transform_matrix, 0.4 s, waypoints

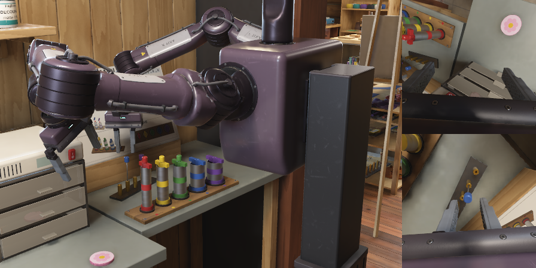R 595 -13 151, 0 0 -100, 78 63 0, 34. L 423 289 239, 2 -41 -91, -13 90 -41, 110. Base. Camera -532 1008 654, 60 -75 -29, -78 -63 -1
right matrix: -0.632 0.775 0.004 0.595 0.775 0.632 0.000 -0.013 -0.002 0.003 -1.000 0.151; gripper: 0.034
left matrix: -0.992 -0.126 0.020 0.423 -0.123 0.902 -0.414 0.289 0.034 -0.413 -0.910 0.239; gripper: 0.110
base: 0.000 0.000 0.000

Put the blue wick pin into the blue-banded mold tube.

right matrix: -0.631 0.775 0.002 0.594 0.775 0.631 -0.001 -0.015 -0.002 0.001 -1.000 0.121
left matrix: -0.992 -0.127 0.019 0.424 -0.123 0.902 -0.413 0.289 0.035 -0.412 -0.910 0.239
